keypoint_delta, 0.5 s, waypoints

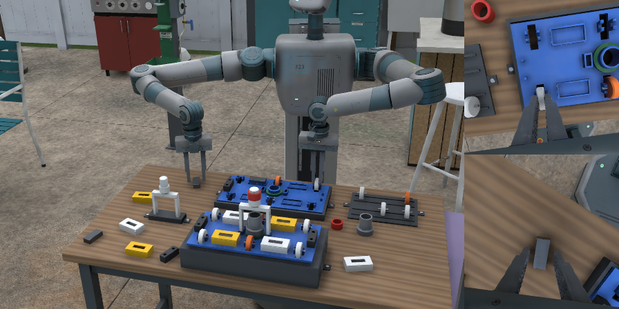R -167 963 1805, 0 100 1, 100 0 10, 44. L 264 922 1698, 0 100 0, -96 0 28, 13. Base. Camera 994, -2 44 90, 100 4 0

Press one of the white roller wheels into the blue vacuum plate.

R500509501500500500500500500 L500523501512501496488501503 B500500500
